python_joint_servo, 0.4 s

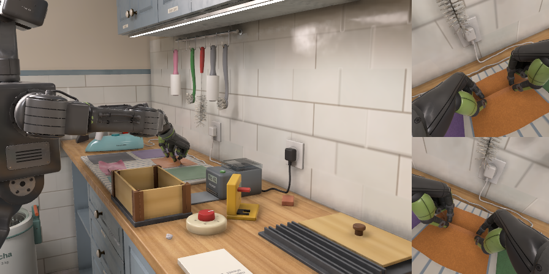R joints 81 -8 -90 43 -129 56 -95, 674 108 36, 9 32 -94, 96 -28 0, 0, tips 16 40 122, 17 55 124, 7 45 63, -10 43 56, -22 42 51. L joints 75 24 -65 37 90 -56 -7, 702 198 36, -11 -32 -94, -96 28 2, 0, tips 16 -39 123, 16 -55 124, 6 -45 62, -10 -43 56, -22 -41 51. Torso joints 436. Base. Camera -302 -1184 406, 65 74 -17, 75 -66 -1
right.servo_j([1.421, -0.138, -1.573, 0.745, -2.257, 0.981, -1.653])
right.gripper.move(0.000)
right.move_thumb(0.016, 0.040, 0.122)
right.move_index(0.017, 0.055, 0.124)
right.move_middle(0.007, 0.045, 0.063)
right.move_ring(-0.010, 0.043, 0.056)
right.move_little(-0.022, 0.042, 0.051)
left.servo_j([1.314, 0.421, -1.138, 0.646, 1.578, -0.979, -0.122])
left.gripper.move(0.000)
left.move_thumb(0.016, -0.039, 0.123)
left.move_index(0.016, -0.055, 0.124)
left.move_middle(0.006, -0.045, 0.062)
left.move_ring(-0.010, -0.043, 0.056)
left.move_little(-0.022, -0.041, 0.051)
torso.move(0.436)
base.move(0.000, 0.000, 0.000)

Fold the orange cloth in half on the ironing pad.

right.servo_j([1.488, -0.091, -1.549, 0.865, -2.223, 1.072, -1.628])
right.move_thumb(0.016, 0.042, 0.122)
right.move_index(0.017, 0.051, 0.123)
right.move_middle(0.007, 0.044, 0.063)
right.move_ring(-0.010, 0.043, 0.055)
left.servo_j([1.346, 0.507, -1.134, 0.816, 1.548, -1.029, -0.002])
left.move_thumb(0.016, -0.044, 0.122)
left.move_index(0.017, -0.052, 0.123)
left.move_middle(0.006, -0.044, 0.063)
left.move_little(-0.021, -0.041, 0.052)
base.move(0.000, 0.000, 0.001)
